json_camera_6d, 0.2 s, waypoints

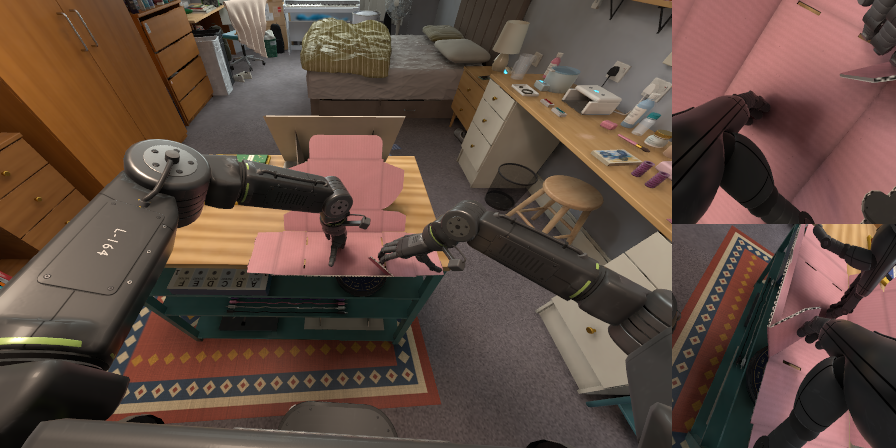R 186 113 625, 17 69 71, -94 -10 32, 81, tips 13 -31 89, 17 109 91, 3 111 91, -11 111 88, -25 104 72. L 0 92 657, -14 96 24, -19 21 -96, 81, tips 13 31 89, 17 -110 89, 4 -111 90, -11 -111 88, -26 -105 70. Base. Camera 1401, 0 -65 -76
{"right": {"position": [0.186, 0.113, 0.625], "rotation": [-0.293, 0.720, -0.629, -0.941, -0.103, 0.321], "gripper": 0.081, "thumb": [0.013, -0.031, 0.089], "index": [0.017, 0.109, 0.091], "middle": [0.003, 0.111, 0.091], "ring": [-0.011, 0.111, 0.088], "little": [-0.025, 0.104, 0.072]}, "left": {"position": [0.000, 0.092, 0.657], "rotation": [0.972, 0.179, -0.152, -0.189, 0.212, -0.959], "gripper": 0.081, "thumb": [0.013, 0.031, 0.089], "index": [0.017, -0.110, 0.089], "middle": [0.004, -0.111, 0.090], "ring": [-0.011, -0.111, 0.088], "little": [-0.026, -0.105, 0.070]}, "base": [0.000, 0.000, 0.000]}

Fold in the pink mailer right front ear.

{"right": {"position": [0.185, 0.113, 0.626], "rotation": [-0.292, 0.723, -0.626, -0.942, -0.103, 0.320], "gripper": 0.081, "thumb": [0.013, -0.032, 0.089], "index": [0.018, 0.111, 0.089], "middle": [0.003, 0.110, 0.090], "ring": [-0.011, 0.112, 0.087], "little": [-0.026, 0.105, 0.070]}, "left": {"position": [-0.002, 0.101, 0.661], "rotation": [0.972, 0.178, -0.155, -0.184, 0.160, -0.970], "gripper": 0.081, "thumb": [0.013, 0.031, 0.089], "index": [0.017, -0.110, 0.089], "middle": [0.004, -0.116, 0.090], "ring": [-0.010, -0.111, 0.088], "little": [-0.025, -0.105, 0.070]}, "base": [0.000, 0.000, 0.000]}
